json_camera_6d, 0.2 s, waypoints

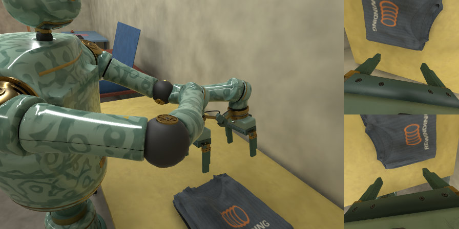R 73 146 751, 5 94 33, 46 27 -85, 108. L 246 113 839, 18 91 39, -44 -28 85, 108. Base. Camera 726, 4 -89 -45
{"right": {"position": [0.073, 0.146, 0.751], "rotation": [0.887, -0.190, 0.421, 0.459, 0.271, -0.846], "gripper": 0.108}, "left": {"position": [0.246, 0.113, 0.839], "rotation": [-0.879, 0.321, -0.353, -0.444, -0.276, 0.853], "gripper": 0.108}, "base": [0.000, 0.000, 0.000]}

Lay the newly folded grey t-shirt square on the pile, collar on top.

{"right": {"position": [0.085, 0.141, 0.722], "rotation": [0.891, -0.183, 0.416, 0.452, 0.265, -0.852], "gripper": 0.108}, "left": {"position": [0.258, 0.107, 0.809], "rotation": [-0.882, 0.321, -0.346, -0.435, -0.267, 0.860], "gripper": 0.108}, "base": [0.000, 0.000, 0.000]}
